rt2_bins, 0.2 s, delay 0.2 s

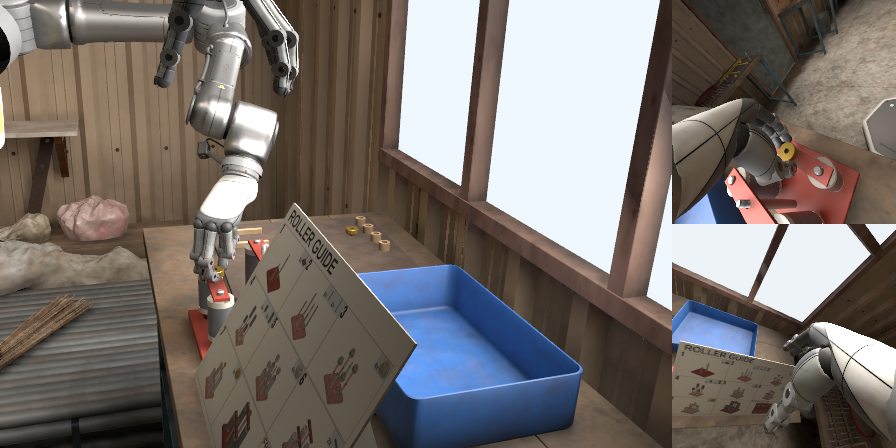R 595 -372 470, 0 0 -100, 100 -6 0, 104, tips 9 -10 133, 25 112 135, 7 113 135, -11 113 131. L 526 -73 128, -1 2 -100, 26 96 1, 29, tips 15 -28 134, 26 -74 136, 7 -73 135, -12 -46 60. Base. Camera 716 -1088 569, 0 94 -33, 100 1 4

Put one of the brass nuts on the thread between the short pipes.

0 128 128 128 128 128 128 0 128 128 128 128 128 128 128 128 128 128 128 128 127 128 128 128 128 174 179 128 129 128 128 128 128 128 128 128 128 128 131 128 128 128
